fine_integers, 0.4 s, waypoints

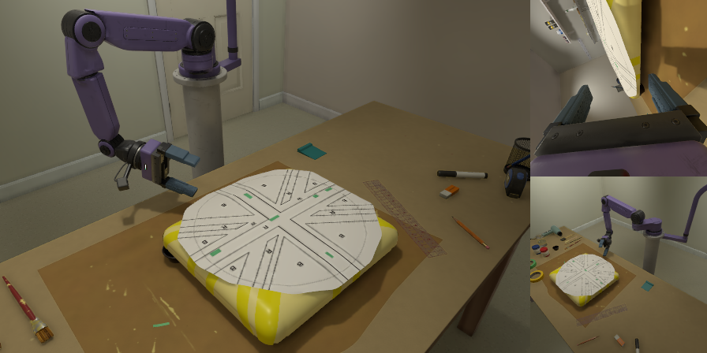R 222 -340 101, 95 19 -23, -25 11 -96, 94. Camera 750 -937 607, -41 73 -54, 87 49 1
22155,-34032,10144,-13611,13093,-8500,9400

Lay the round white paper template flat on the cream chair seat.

21571,-34890,10339,-13594,13089,-8493,9400
